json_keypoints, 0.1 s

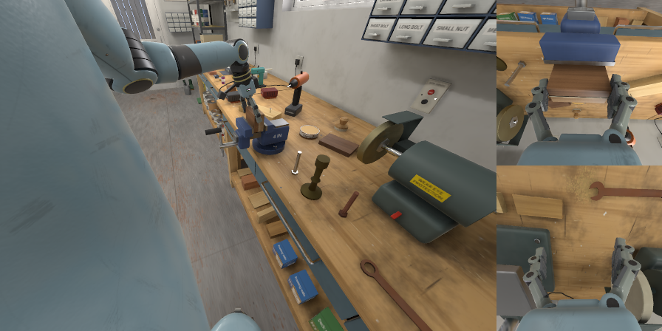R 515 -241 174, 0 0 -100, 0 100 0, 104. L 456 625 165, 29 -4 -95, 15 99 0, 95. Camera 112 73 467, 37 65 -66, 87 -50 0
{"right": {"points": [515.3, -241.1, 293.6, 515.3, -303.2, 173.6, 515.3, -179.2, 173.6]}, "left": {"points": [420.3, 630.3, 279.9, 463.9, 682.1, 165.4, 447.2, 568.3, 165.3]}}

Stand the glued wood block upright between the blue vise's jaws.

{"right": {"points": [515.3, -241.2, 293.6, 515.3, -303.3, 173.6, 515.3, -179.3, 173.5]}, "left": {"points": [420.2, 630.9, 277.3, 463.1, 678.0, 162.7, 447.8, 573.6, 162.6]}}
